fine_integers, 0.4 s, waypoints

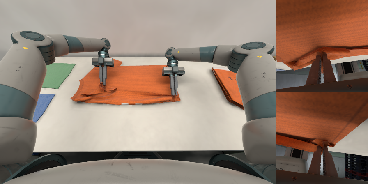R 466 -222 839, -88 0 -47, 0 -100 0, 7. L 544 229 842, -81 0 -59, 0 -100 0, 7. Base. Head 0 52. Camera 132 0 1288, 61 0 -79, 0 -100 0
46649,-22190,83851,-26938,23,16152,686,54404,22862,84212,-27996,34,14187,720,0,0,0,-4,9074

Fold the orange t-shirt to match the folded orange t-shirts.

46659,-22189,83844,-26941,26,16154,4486,54399,22871,84210,-27994,35,14185,4520,0,0,0,-14,9067
